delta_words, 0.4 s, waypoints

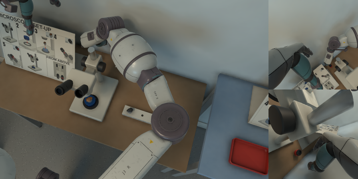R -184 938 641, 7 90 43, -99 10 -5, 33, tips 21 21 153, 21 95 155, 9 54 92. L -309 610 532, 0 100 0, -48 0 -88, 119, tips 21 14 152, 30 -130 154, 6 -130 154. Base. Camera 1107, 1 92 39, 100 -1 0

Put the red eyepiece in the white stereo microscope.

R left 17 down 97 near 7 tipnear 4 tipleft 5 open 1t500500500m500500500 L right 0 tipaway 0 B500500500
